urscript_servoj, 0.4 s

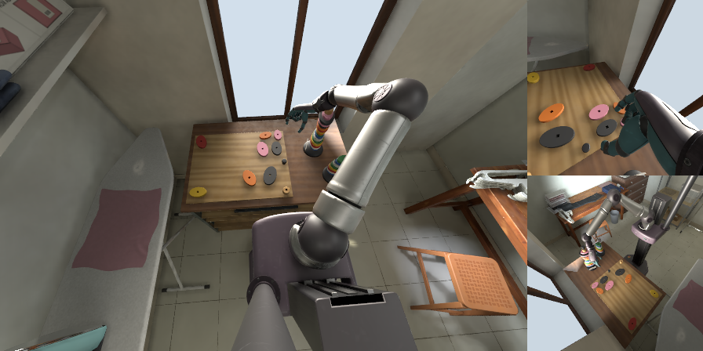R joints 35 59 27 72 26 56 -69, 612 -43 1057, -28 31 -91, 75 67 0, 43, tips 15 7 124, 15 86 126, 6 44 74, -10 40 66, -22 40 59. Torso joints 847. Base. Camera 7 148 1713, 46 -3 -89, -7 -100 0
servoj([0.6148, 1.0367, 0.4640, 1.2542, 0.4453, 0.9748, -1.2067])
rq_move(142)
set_thumb([0.015, 0.007, 0.124])
set_index([0.015, 0.086, 0.126])
set_middle([0.006, 0.044, 0.074])
set_ring([-0.010, 0.040, 0.066])
set_little([-0.022, 0.040, 0.059])
set_torso([0.847])
set_base([0.000, 0.000, 0.0000])

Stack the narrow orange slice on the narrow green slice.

servoj([0.3951, 1.3152, 0.4366, 0.8555, 0.4027, 1.0147, -1.1065])
rq_move(141)
set_thumb([0.015, 0.007, 0.125])
set_index([0.015, 0.087, 0.125])
set_ring([-0.010, 0.040, 0.065])
set_little([-0.021, 0.039, 0.059])
